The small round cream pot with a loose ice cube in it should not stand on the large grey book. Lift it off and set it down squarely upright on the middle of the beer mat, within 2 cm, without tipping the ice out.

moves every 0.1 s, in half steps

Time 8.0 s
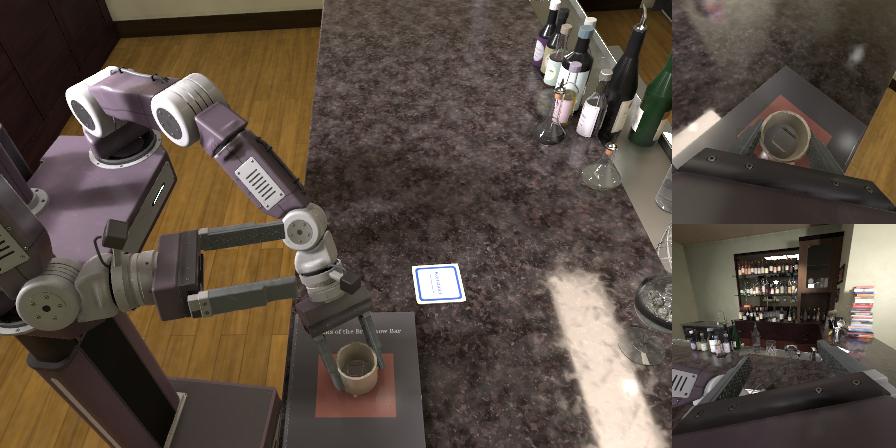C546 R477623356598507520521477405110e381566365 L495704358527581448411500454066e434615427

L498490502500500498490
L498478504500500500490
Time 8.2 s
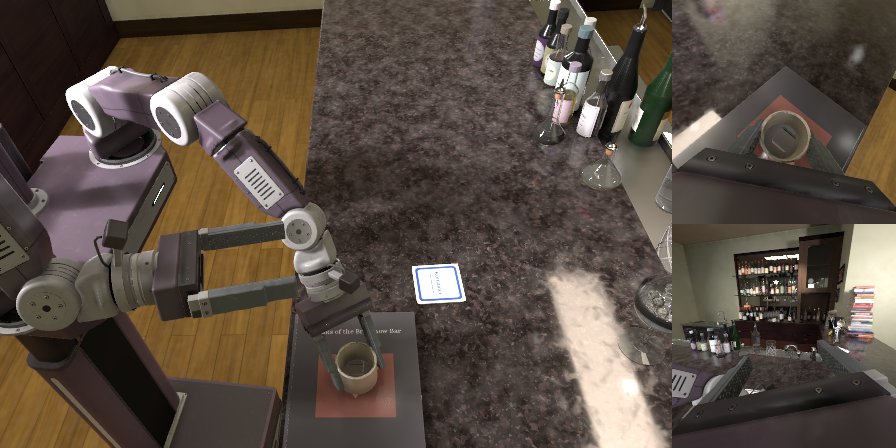C546 R477623356598507520521477405110e381566365 L495703358528581448411501454066e434614427

L500464506
L503456508
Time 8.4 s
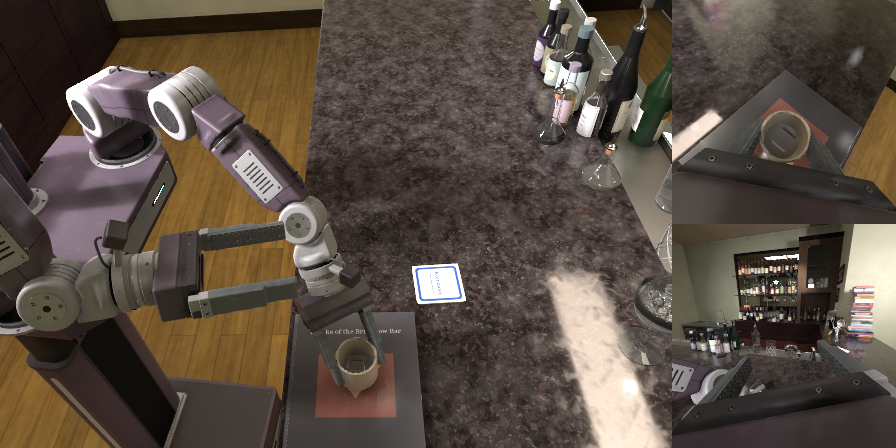C546 R477623356598507520521477405110e381566365 L495700358527581448411500454066e434612427

L505458510
L505468512
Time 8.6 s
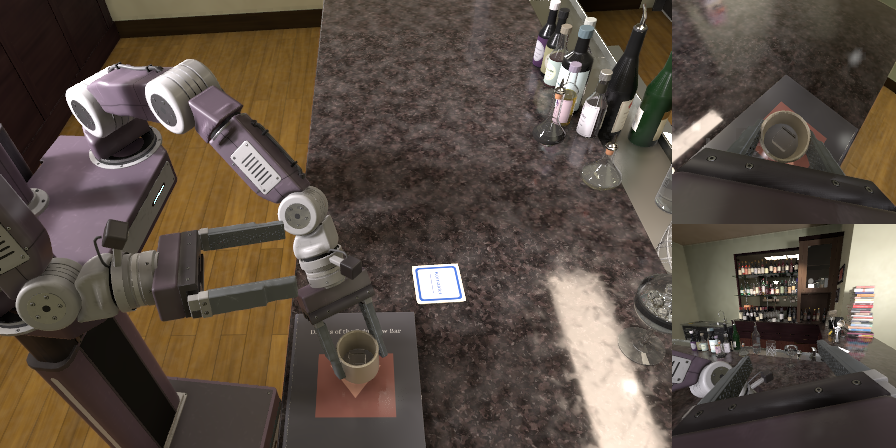C546 R477623356598507520521477405110e381566365 L496696359527581448411500454066e433609428

L503482510
L500492506
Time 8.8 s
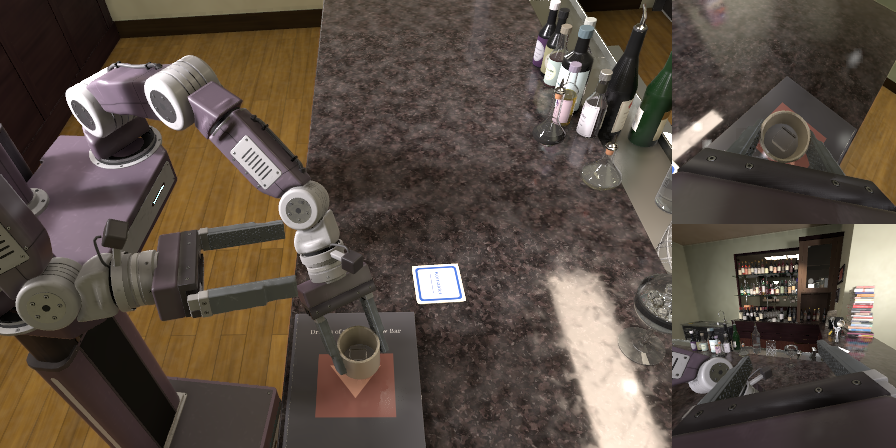C546 R477623356598507520521477405110e381566365 L497695360527581448411500454066e433608429

hold
hold
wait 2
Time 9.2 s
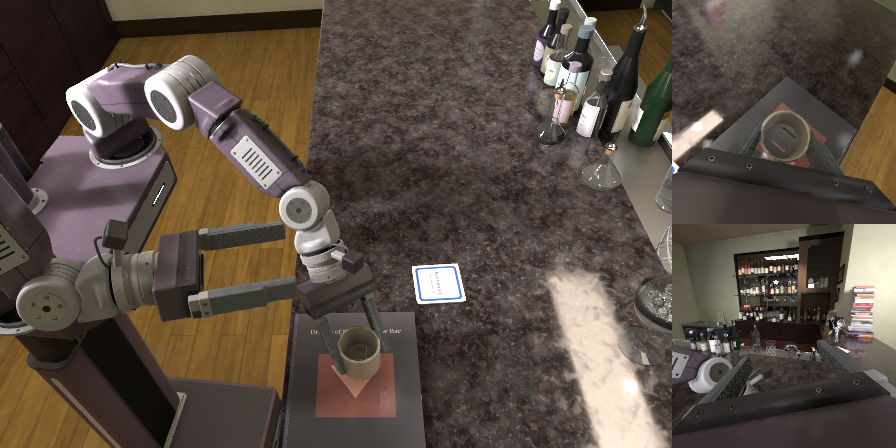C546 R477623356598507520521477405110e381566365 L497695359527581448411500454066e433608429

L496496504
L494494504
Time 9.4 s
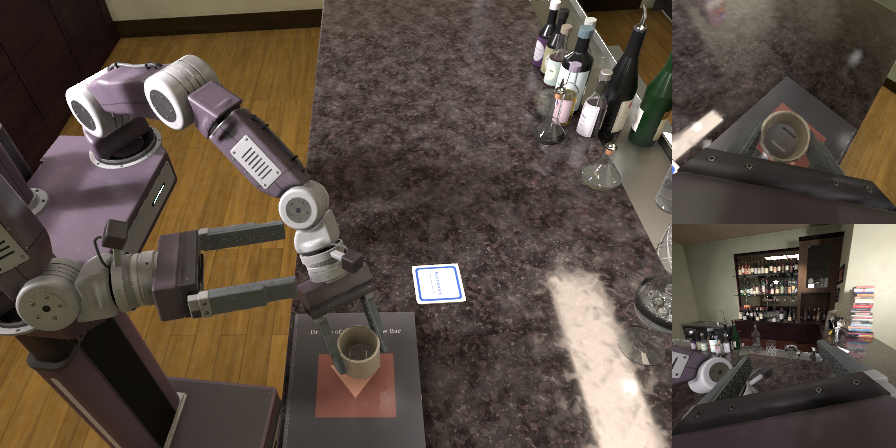C546 R477623356598507520521477405110e381566365 L496694360527581448411500454066e433608429

hold
hold
